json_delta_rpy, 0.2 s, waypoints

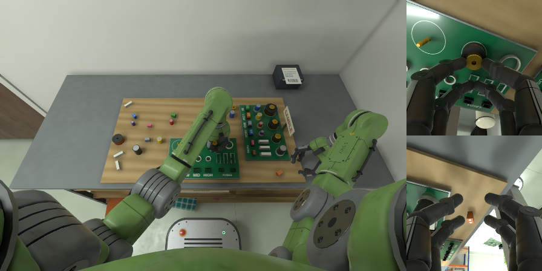R 353 -378 62, -12 32 -94, -93 -36 0, 29, tips 18 -23 147, 18 22 146, -18 22 146, -18 -23 146. L 440 -54 57, -9 -3 -100, 32 -95 0, 19, tips 18 16 147, 18 -18 146, -18 -6 146, -18 6 145. Base. Head 0 60. Camera 99 -2 737, 50 0 -87, 0 -100 0

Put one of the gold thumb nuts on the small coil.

{"right": {"position": {"x": 0.5, "y": 0.4, "z": -0.1}, "rotation": {"roll": 0.0, "pitch": -0.1, "yaw": 0.2}, "thumb": {"thumb_x": 0.0, "thumb_y": -0.2, "thumb_z": 0.1}, "index": {"index_x": 0.0, "index_y": 0.3, "index_z": 0.1}, "middle": {"middle_x": 0.0, "middle_y": 0.3, "middle_z": 0.1}, "ring": {"ring_x": 0.0, "ring_y": -0.3, "ring_z": 0.1}}, "left": {"position": {"x": 0.5, "y": 0.8, "z": 0.1}, "rotation": {"roll": 0.1, "pitch": 0.1, "yaw": 2.5}, "grip": 0.16, "thumb": {"thumb_x": 0.1, "thumb_y": 0.6, "thumb_z": -0.3}, "index": {"index_x": 0.0, "index_y": -0.9, "index_z": -0.1}, "middle": {"middle_x": 0.0, "middle_y": -0.7, "middle_z": -0.3}, "ring": {"ring_x": 0.0, "ring_y": 0.6, "ring_z": -0.2}}, "base": {"forward": -0.2, "left": 0.0, "turn_left": 0.0}, "head": {"pan": 0.2, "tilt": 0.0}}
